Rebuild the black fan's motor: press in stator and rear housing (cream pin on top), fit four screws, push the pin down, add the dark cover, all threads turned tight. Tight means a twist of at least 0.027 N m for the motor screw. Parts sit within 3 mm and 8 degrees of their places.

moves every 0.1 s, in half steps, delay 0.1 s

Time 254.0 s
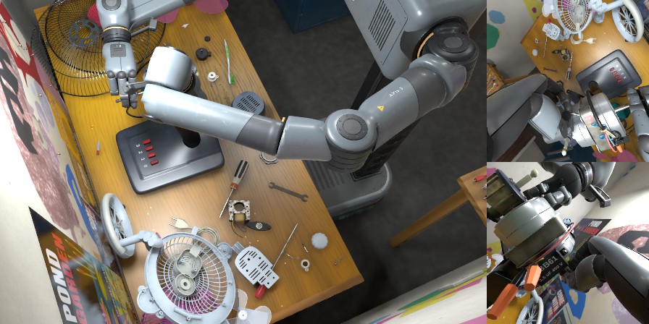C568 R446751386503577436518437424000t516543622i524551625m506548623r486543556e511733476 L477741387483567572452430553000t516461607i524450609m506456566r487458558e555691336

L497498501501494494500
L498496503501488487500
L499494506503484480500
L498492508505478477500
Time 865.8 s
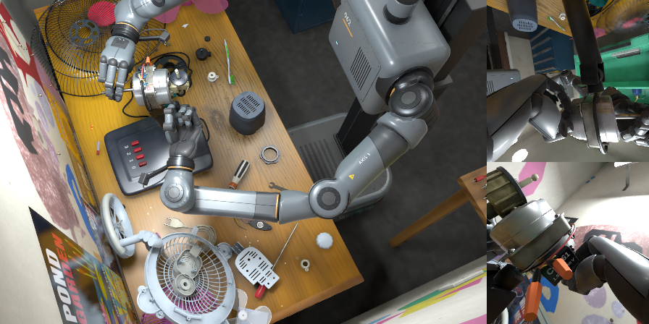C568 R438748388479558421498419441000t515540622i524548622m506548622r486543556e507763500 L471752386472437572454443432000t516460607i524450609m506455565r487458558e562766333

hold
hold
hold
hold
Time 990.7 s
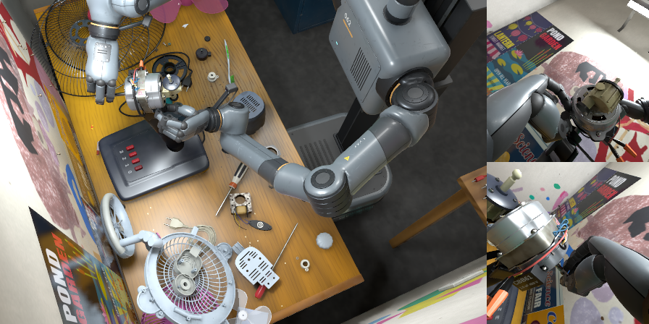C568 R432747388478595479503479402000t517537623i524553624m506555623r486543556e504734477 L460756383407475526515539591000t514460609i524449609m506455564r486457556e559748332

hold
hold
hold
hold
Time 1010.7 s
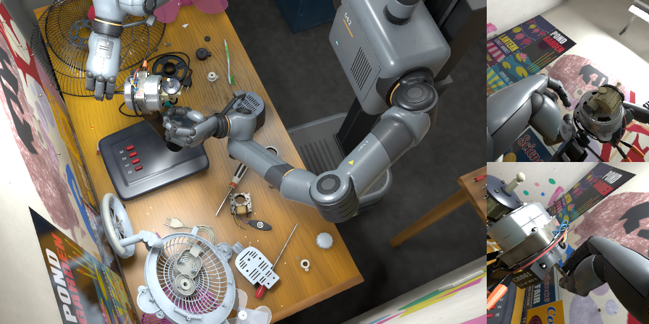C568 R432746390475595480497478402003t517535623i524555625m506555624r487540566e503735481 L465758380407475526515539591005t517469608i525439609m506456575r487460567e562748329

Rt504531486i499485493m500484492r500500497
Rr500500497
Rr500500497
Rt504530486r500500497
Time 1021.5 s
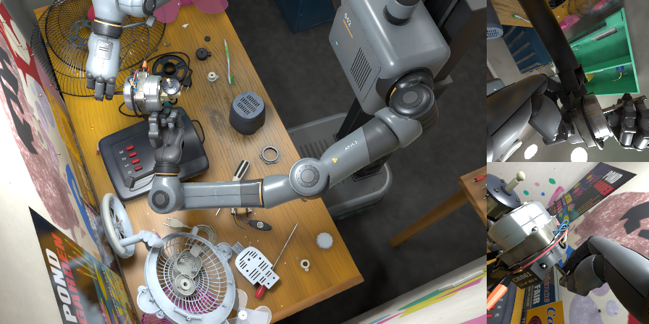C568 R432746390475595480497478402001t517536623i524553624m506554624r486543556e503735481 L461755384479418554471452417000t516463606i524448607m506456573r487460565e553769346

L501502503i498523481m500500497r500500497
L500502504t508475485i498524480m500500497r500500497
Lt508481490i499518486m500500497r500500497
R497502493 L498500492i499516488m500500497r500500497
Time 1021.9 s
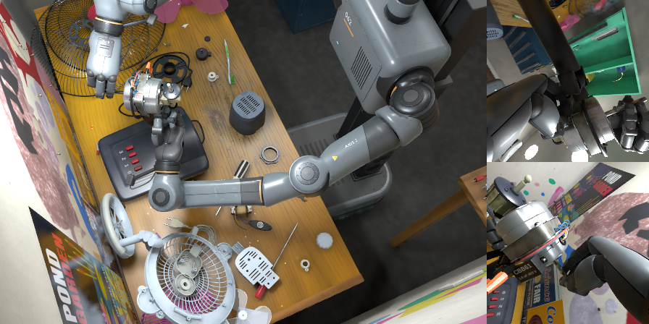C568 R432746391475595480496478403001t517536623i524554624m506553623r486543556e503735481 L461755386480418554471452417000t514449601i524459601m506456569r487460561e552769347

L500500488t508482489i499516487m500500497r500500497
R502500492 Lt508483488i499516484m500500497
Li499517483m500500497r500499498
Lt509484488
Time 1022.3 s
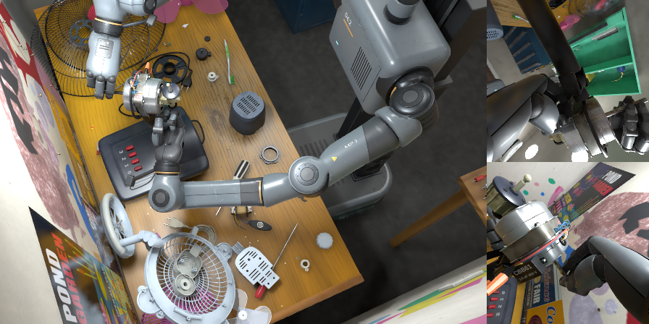C568 R433746390475595480496478403001t517536623i524554624m506553623r486543556e503735481 L461756385480418554471452417000t514445601i523460603m506456565r487460558e552769347

Li499516484m500499498r500499499
Lr500499499
R499502497m500485492 Lt508488491i499513487m500500499r500499500
Lt504502499i500501497m500500502r500500504
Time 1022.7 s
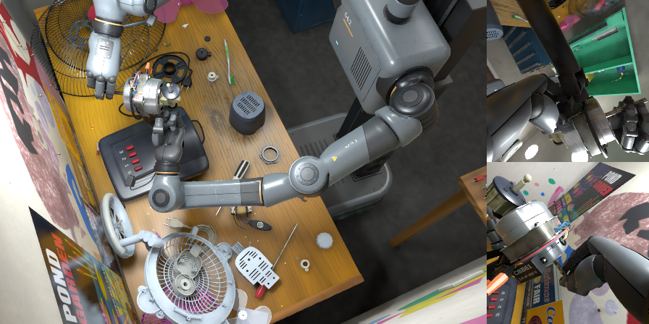C568 R433746390475595480497478402001t517536623i524554624m506553624r486543556e503735481 L461756385480418554471452417000t514444601i523460603m506455564r487458557e552769347

L499498495t500517505i501485504m500501506r500501505
R498502499 L498498496t499523507i502480506m500501507r500501505
R498500499 Lt501524507m500500506r500500506
Lt503516505m500500505r500500505
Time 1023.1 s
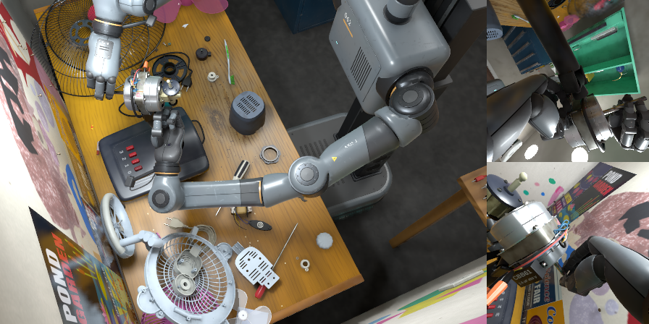C568 R432746390475595480497478402001t516536623i524553624m506553624r486543556e503735481 L461755384480418554472452417000t512463606i525444608m506456571r487459564e553769347

Lt507508502i501493502m500500504
R500498500 Lt504501500
R501498503 L500500504t502499500i501494502
L502500501
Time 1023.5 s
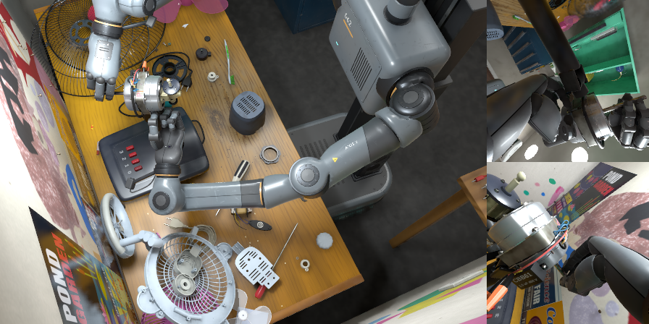C568 R432746390475595480497478402001t516536623i524553624m506553624r486543556e503735480 L461755383480418554472452417005t517470608i525441608m506456575r487459567e553769347

R499498502 L502504497t501498500
L504506493i500495501
R500498500 L505506491t500499500
Li500499500
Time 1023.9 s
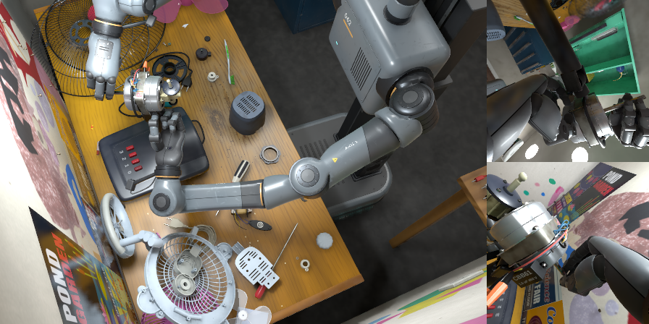C568 R432746390475595480497478402001t516536623i524553624m506553624r486543556e503735481 L462756382480418554471452417006t518468608i526435610m506456575r487459567e553769346

L501502498i500503499
Li500504499
R500498500 L500500500
hold
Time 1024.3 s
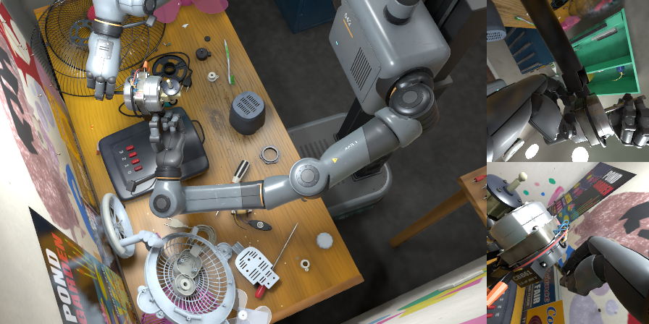C568 R432746390475595480497478402001t516536623i524553624m506553624r486543556e503735481 L462756382480418554471452417004t518468608i525438609m506456575r487459567e553769347

hold
hold
Lt500501500
hold
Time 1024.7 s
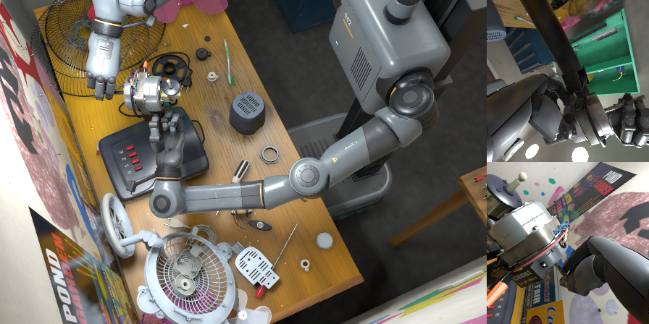C568 R432746390475595480497478402001t516536623i524553624m506553624r486543556e503735481 L462756382480418554471452417004t518468608i525439609m506456575r487459567e553769347

hold
hold
hold
hold
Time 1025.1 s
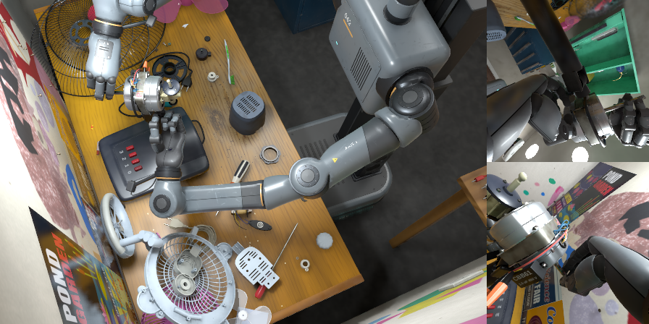C568 R432746390475595480497478402001t516536623i524553624m506553624r486543556e503735481 L462756382480418554471452417005t518469608i525439609m506456575r487459567e553769347

hold
R500498500
hold
hold
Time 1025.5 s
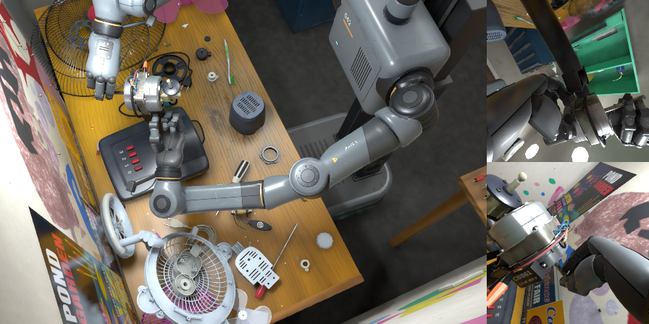C568 R432746390475595480497478402001t516536623i524553624m506553624r486543556e503735481 L462756382480418554471452417005t518469608i525439609m506456575r487459567e553769346

hold
hold
hold
hold
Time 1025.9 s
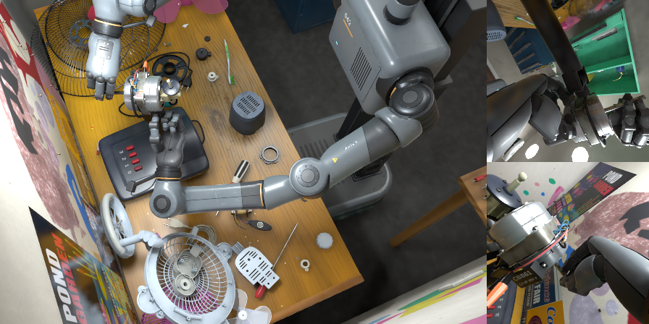C568 R432746390475595480497478402001t516536623i524553624m506553624r486543556e503735481 L462756382480418554471452417005t518469608i525439609m506456575r487459567e553769346

hold
Rt505531485i499489495m500484491
hold
hold
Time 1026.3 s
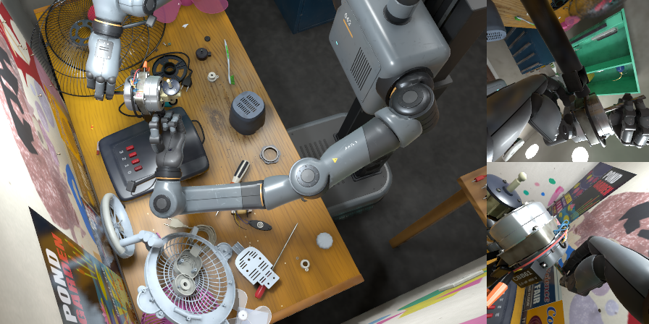C568 R432746390475595480497478402001t517536623i524554624m506553624r486543556e503735481 L462756382480418554471452417005t518469608i525439609m506456575r487459567e553769346

hold
hold
hold
hold
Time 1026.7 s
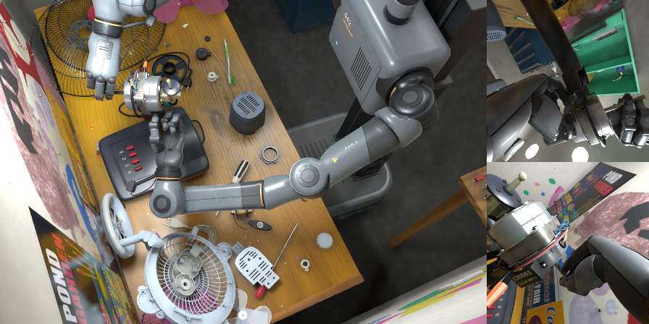C568 R432746390475595480497478402001t517536623i524554624m506553624r486543556e503735481 L462756382480418554471452417005t518469608i525439609m506456575r487459567e553769346

hold
hold
hold
hold
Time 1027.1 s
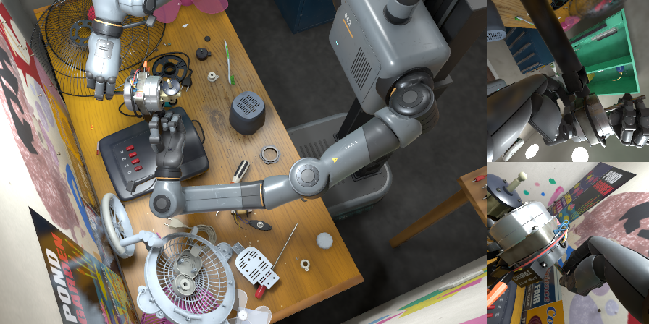C568 R432746390475595480497478402001t517536623i524554624m506553624r486543556e503735481 L462756382480418554471452417005t518469608i525439609m506456575r487459567e553769347

hold
hold
hold
hold
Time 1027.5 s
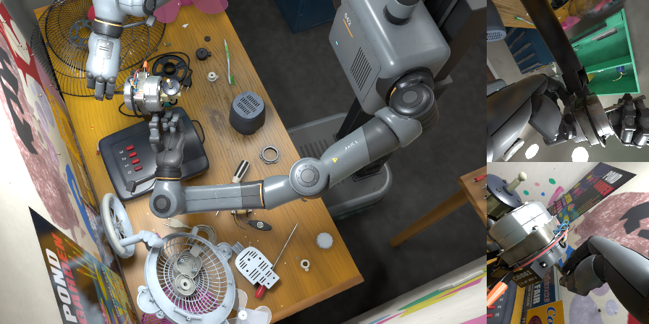C568 R432746390475595480497478402001t517536623i524554624m506553624r486543556e503735481 L462756382480418554471452417005t518469608i525439609m506456575r487459567e553769347

hold
hold
hold
hold
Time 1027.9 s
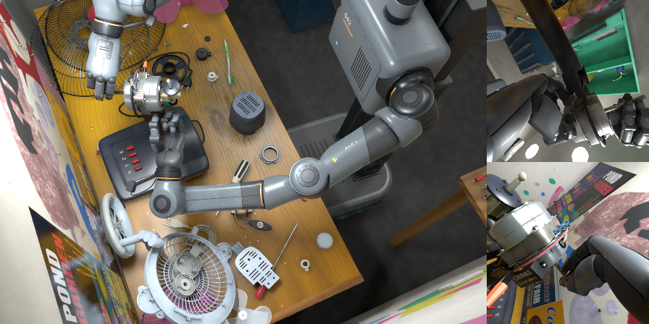C568 R432746390475595480497478402001t517536623i524554624m506553624r486543556e503735481 L462756382480418554471452417005t518469608i525439609m506456575r487459567e553769346

hold
hold
hold
hold
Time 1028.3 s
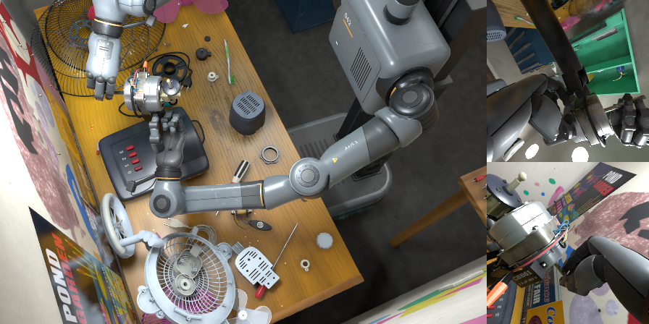C568 R432746390475595480497478402001t517536623i524554624m506553624r486543556e503735481 L462756382480418554471452417005t518469608i525439609m506456575r487459567e553769346

hold
hold
hold
hold
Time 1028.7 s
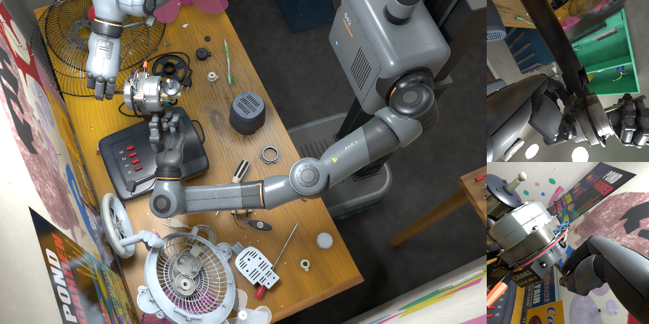C568 R432746390475595480497478402001t517536623i524554624m506553624r486543556e503735481 L462756382480418554471452417005t518469608i525439609m506456575r487459567e553769346

hold
hold
hold
hold
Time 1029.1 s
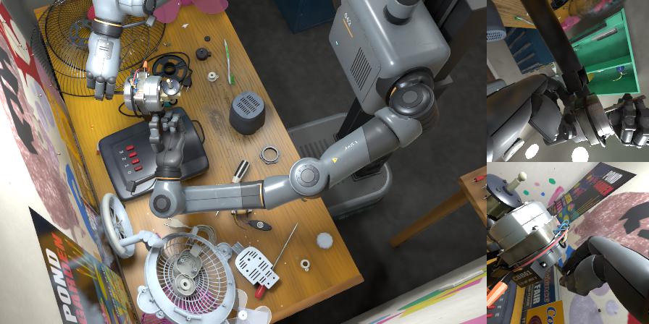C568 R432746390475595480497478402001t517536623i524554624m506553624r486543556e503735481 L462756382480418554471452417005t518469608i525439609m506456575r487459567e553769346

hold
hold
hold
hold
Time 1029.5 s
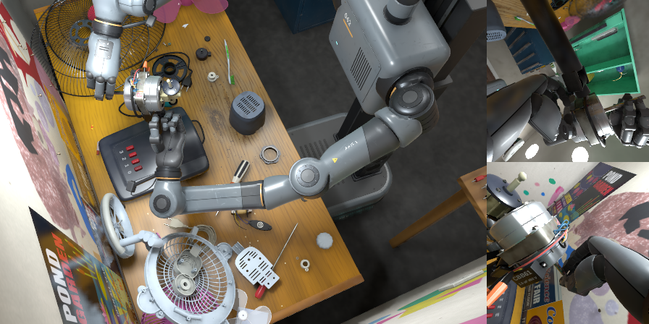C568 R432746390475595480497478402001t517536623i524554624m506553624r486543556e503735481 L462756382480418554471452417005t518469608i525439609m506456575r487459567e553769346

hold
hold
hold
hold
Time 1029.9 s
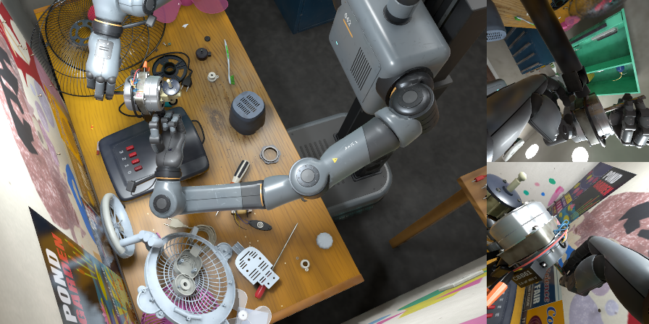C568 R432746390475595480497478402001t517536623i524554624m506553624r486543556e503735481 L462756382480418554471452417005t518469608i525439609m506456575r487459567e553769346

hold
hold
hold
hold
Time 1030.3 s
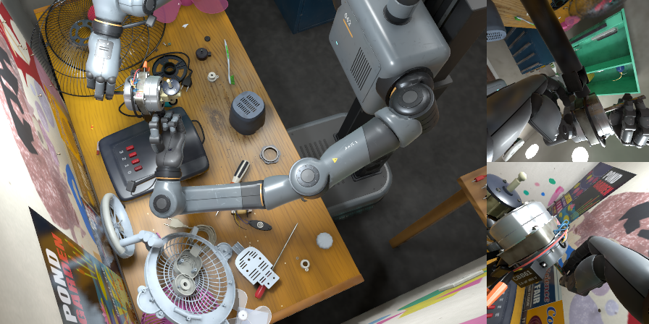C568 R432746390475595480497478402001t517536623i524554624m506553624r486543556e503735481 L462756382480418554471452417005t518469608i525439609m506456575r487459567e553769346

hold
hold
hold
hold
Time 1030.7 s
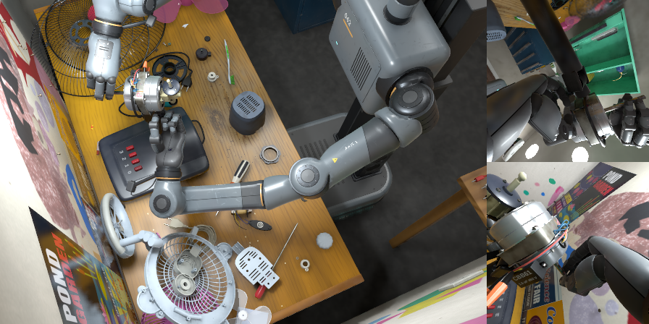C568 R432746390475595480497478402001t517536623i524554624m506553624r486543556e503735481 L462756382480418554471452417005t518469608i525439609m506456575r487459567e553769346

hold
hold
hold
Rt503531485
